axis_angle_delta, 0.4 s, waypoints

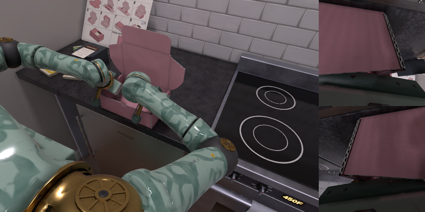R 544 -134 26, 57 -20 -80, 4 97 -22, 28. L 554 91 26, 59 14 -79, 6 97 22, 28. Base. Camera 33 -332 548, 67 29 -68, 42 -91 3

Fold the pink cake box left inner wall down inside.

right position: 0.1 0.1 0.5; rotation: -0.77 -0.31 0.55 0.8; gripper: 3.2
left position: 0.3 0.0 0.4; rotation: 0.39 -0.14 0.91 0.5; gripper: 3.2
base: 0.0 0.0 0.0
